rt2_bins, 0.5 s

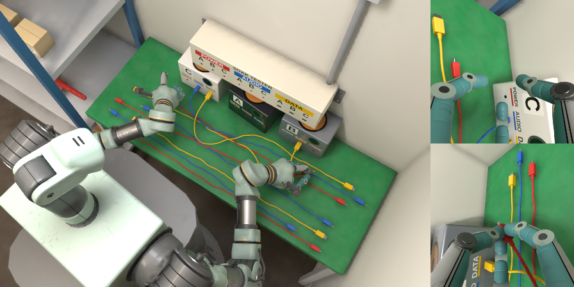R 541 -248 91, 68 -49 -54, -43 33 -84, 4, tips 0 -4 146, 11 5 147, -12 5 147. L 500 310 109, 63 56 -53, 38 38 85, 44, tips 0 30 146, 26 -15 146, -26 -15 146. Base. Camera 60 -323 1372, 27 26 -93, 63 -77 -3

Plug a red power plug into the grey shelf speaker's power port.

0 136 134 135 125 125 199 255 128 128 128 128 128 128 128 128 128 123 141 121 125 131 196 176 128 128 128 128 128 128 128 128 128 128 128 128
